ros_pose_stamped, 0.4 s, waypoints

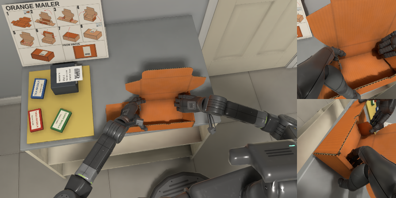R 444 -60 833, 42 -27 -87, 30 94 -15, 48, tips 15 16 124, 21 81 125, 4 77 125, -13 77 122, -27 81 110. L 448 148 864, -7 -57 -82, -98 20 -6, 96, tips 16 17 121, 22 -109 123, 10 -113 122, -15 -110 120, -28 -102 104. Base. Camera 7 297 2048, 39 -15 -91, -30 -95 2
right_pose: {position: {x: 0.4441, y: -0.0597, z: 0.8335}, orientation: {x: 0.129, y: 0.958, z: -0.108, w: 0.232}}
right_gripper: {position: 0.0475}
right_thumb: {thumb_x: 0.0150, thumb_y: 0.0164, thumb_z: 0.1243}
right_index: {index_x: 0.0206, index_y: 0.0806, index_z: 0.1250}
right_middle: {middle_x: 0.0040, middle_y: 0.0772, middle_z: 0.1255}
right_ring: {ring_x: -0.0126, ring_y: 0.0766, ring_z: 0.1220}
right_little: {little_x: -0.0273, little_y: 0.0807, little_z: 0.1096}
left_pose: {position: {x: 0.4481, y: 0.1481, z: 0.8636}, orientation: {x: 0.596, y: -0.744, z: 0.211, w: 0.215}}
left_gripper: {position: 0.0960}
left_thumb: {thumb_x: 0.0165, thumb_y: 0.0167, thumb_z: 0.1209}
left_index: {index_x: 0.0219, index_y: -0.1091, index_z: 0.1226}
left_middle: {middle_x: 0.0099, middle_y: -0.1129, middle_z: 0.1221}
left_ring: {ring_x: -0.0145, ring_y: -0.1095, ring_z: 0.1204}
left_little: {little_x: -0.0282, little_y: -0.1020, little_z: 0.1036}
base: {forward: 0.0000, left: 0.0000, turn_left: 0.000}

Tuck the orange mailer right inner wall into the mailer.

right_pose: {position: {x: 0.4454, y: -0.0600, z: 0.8318}, orientation: {x: 0.126, y: 0.960, z: -0.101, w: 0.231}}
right_gripper: {position: 0.0422}
right_thumb: {thumb_x: 0.0151, thumb_y: 0.0225, thumb_z: 0.1243}
right_index: {index_x: 0.0214, index_y: 0.0805, index_z: 0.1250}
right_middle: {middle_x: 0.0039, middle_y: 0.0772, middle_z: 0.1250}
right_ring: {ring_x: -0.0126, ring_y: 0.0674, ring_z: 0.1220}
right_little: {little_x: -0.0273, little_y: 0.0761, little_z: 0.1095}
left_pose: {position: {x: 0.4461, y: 0.1488, z: 0.8541}, orientation: {x: 0.600, y: -0.740, z: 0.197, w: 0.230}}
left_thumb: {thumb_x: 0.0149, thumb_y: 0.0156, thumb_z: 0.1212}
left_index: {index_x: 0.0215, index_y: -0.1092, index_z: 0.1226}
left_middle: {middle_x: 0.0039, middle_y: -0.1091, middle_z: 0.1231}
left_ring: {ring_x: -0.0124, ring_y: -0.1054, ring_z: 0.1213}
left_little: {little_x: -0.0284, little_y: -0.1032, little_z: 0.1033}
base: {forward: 0.0000, left: 0.0001, turn_left: 0.000}
